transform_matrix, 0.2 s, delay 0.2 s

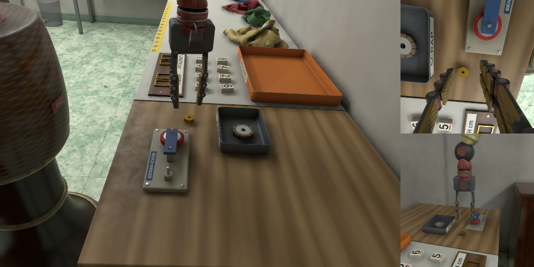R 520 25 853, -1 -1 -100, -98 -22 2, 46. Camera 561 -575 1204, 0 79 -61, 100 5 6
matrix: 0.217 -0.976 -0.014 0.520 -0.976 -0.217 -0.008 0.025 0.005 0.015 -1.000 0.853; gripper: 0.046

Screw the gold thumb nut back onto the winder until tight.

matrix: 0.691 -0.723 -0.013 0.524 -0.723 -0.691 -0.005 0.047 -0.006 0.013 -1.000 0.839
